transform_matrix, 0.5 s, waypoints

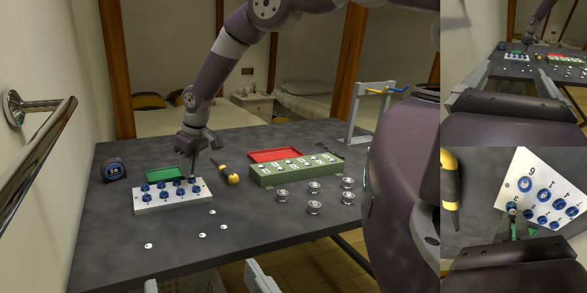R 593 -201 49, 20 0 -98, 1 100 0, 14. L 264 181 179, 79 -61 -7, -62 -78 -8, 94. Camera 151 339 411, 49 -79 -38, -85 -53 0
right matrix: -0.981 0.012 0.196 0.593 0.012 1.000 -0.001 -0.201 -0.196 0.001 -0.981 0.049; gripper: 0.014
left matrix: 0.003 -0.618 0.786 0.264 -0.111 -0.781 -0.614 0.181 0.994 -0.085 -0.071 0.179; gripper: 0.094

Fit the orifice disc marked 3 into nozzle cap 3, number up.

right matrix: -0.980 0.011 0.197 0.592 0.011 1.000 -0.002 -0.204 -0.197 0.000 -0.980 0.042; gripper: 0.000
left matrix: 0.002 -0.618 0.786 0.264 -0.111 -0.781 -0.614 0.181 0.994 -0.086 -0.070 0.179
